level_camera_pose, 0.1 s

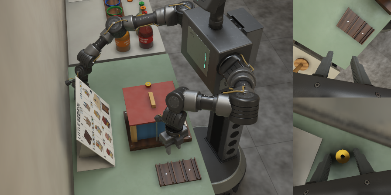R -446 1604 1482, -25 94 -24, -68 0 73, 50. L 73 1295 910, 0 100 0, 84 0 54, 41. Base. Camera 2382, -2 73 68, 100 3 0
R389901621475594476432500573050 L518824477500600500584500554041 B500500500

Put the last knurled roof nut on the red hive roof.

R389901621475594477432500573012
